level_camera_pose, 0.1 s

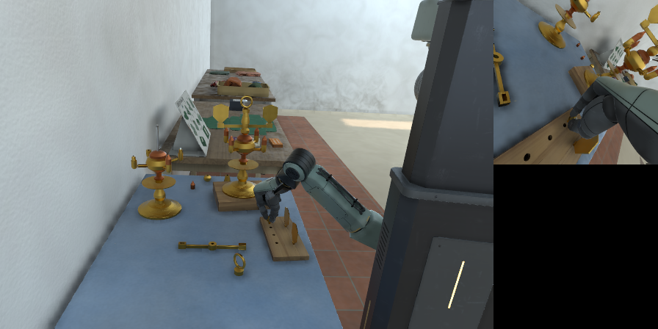R 101 547 1006, 14 98 15, -60 -4 80, 0, tips 18 43 148, 23 67 151, 8 53 81, -14 49 72. Base. Camera 602, 2 35 94, 100 -5 0
R525637501514598515440496580000t500500500i500500500m500500500r500500500 B500500500

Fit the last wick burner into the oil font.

R517630505513598516436496577000t502507499i500492498m500500497r500501498
